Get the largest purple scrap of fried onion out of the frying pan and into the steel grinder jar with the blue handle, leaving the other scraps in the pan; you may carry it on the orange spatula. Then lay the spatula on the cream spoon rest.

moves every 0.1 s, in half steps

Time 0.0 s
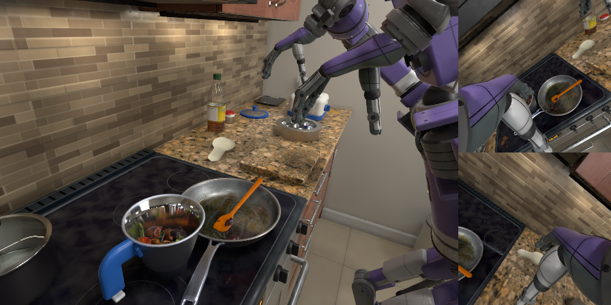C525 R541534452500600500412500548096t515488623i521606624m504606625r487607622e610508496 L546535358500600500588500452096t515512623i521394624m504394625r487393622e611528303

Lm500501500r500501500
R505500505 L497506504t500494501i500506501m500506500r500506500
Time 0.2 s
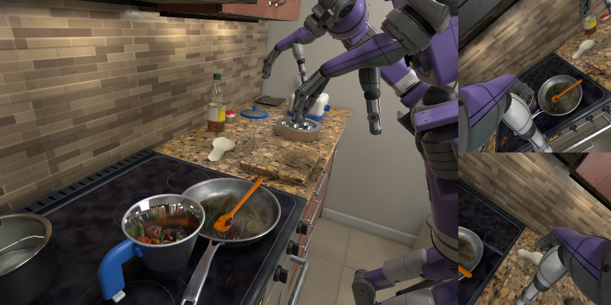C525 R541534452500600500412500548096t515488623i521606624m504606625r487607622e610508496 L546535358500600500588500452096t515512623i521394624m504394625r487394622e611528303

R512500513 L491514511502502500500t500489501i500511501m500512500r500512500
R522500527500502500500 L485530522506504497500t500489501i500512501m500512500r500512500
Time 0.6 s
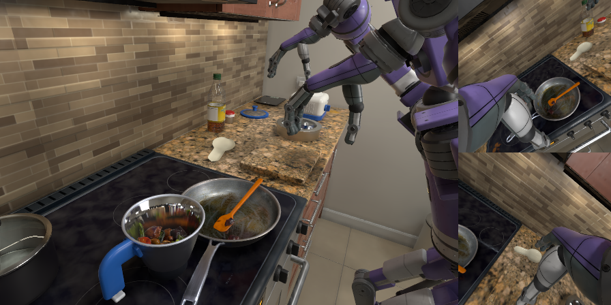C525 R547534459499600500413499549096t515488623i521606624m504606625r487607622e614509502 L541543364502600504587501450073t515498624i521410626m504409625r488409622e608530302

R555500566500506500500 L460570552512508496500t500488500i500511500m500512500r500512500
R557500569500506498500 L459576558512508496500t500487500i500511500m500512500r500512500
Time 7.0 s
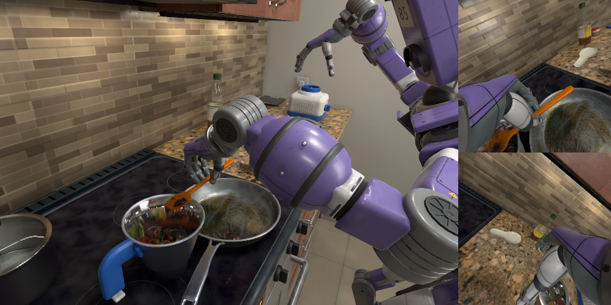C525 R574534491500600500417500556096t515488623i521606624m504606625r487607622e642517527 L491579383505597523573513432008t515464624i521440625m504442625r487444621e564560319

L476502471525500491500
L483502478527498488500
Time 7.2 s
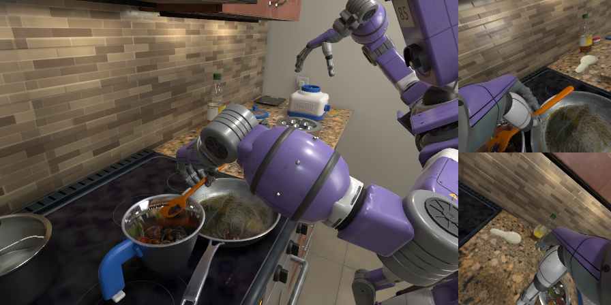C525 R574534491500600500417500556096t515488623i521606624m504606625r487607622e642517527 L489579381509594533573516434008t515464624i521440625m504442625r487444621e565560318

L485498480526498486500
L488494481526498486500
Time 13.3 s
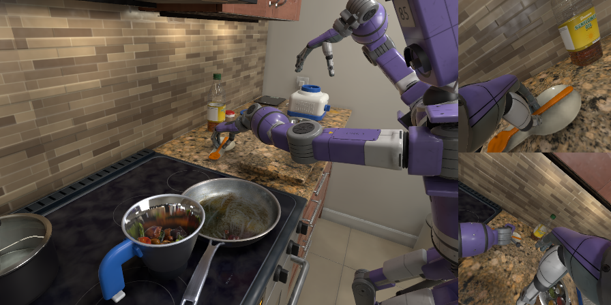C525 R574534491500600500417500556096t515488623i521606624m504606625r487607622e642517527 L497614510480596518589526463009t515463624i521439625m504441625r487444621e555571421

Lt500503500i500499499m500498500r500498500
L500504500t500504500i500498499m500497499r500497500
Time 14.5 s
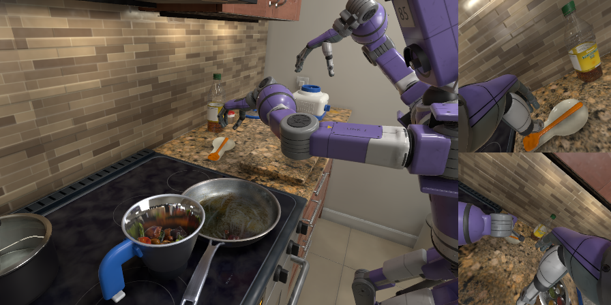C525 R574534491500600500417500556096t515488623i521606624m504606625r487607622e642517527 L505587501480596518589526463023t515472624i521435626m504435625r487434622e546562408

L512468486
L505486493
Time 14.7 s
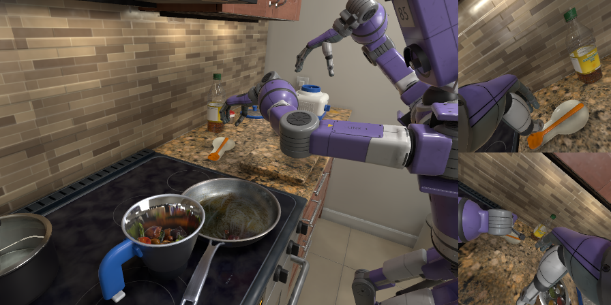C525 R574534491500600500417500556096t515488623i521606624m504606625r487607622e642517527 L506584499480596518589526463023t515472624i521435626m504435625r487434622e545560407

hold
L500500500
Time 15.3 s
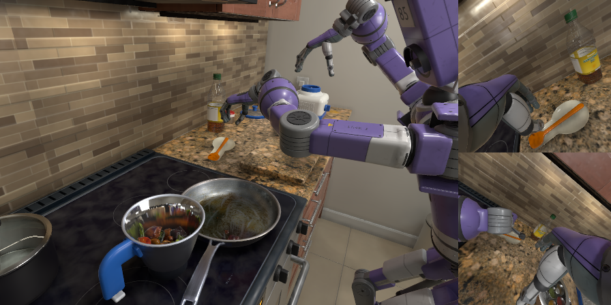C525 R574534491500600500417500556096t515488623i521606624m504606625r487607622e642517527 L506583499480596518589525463023t515472624i521435626m504435625r487434622e545560407

hold
hold
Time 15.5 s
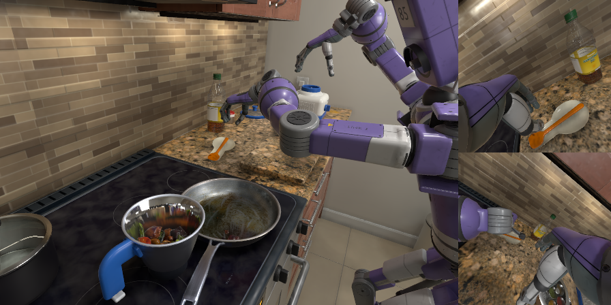C525 R574534491500600500417500556096t515488623i521606624m504606625r487607622e642517527 L506583499480596518589525463023t515472624i521435626m504435625r487434622e545560407

done
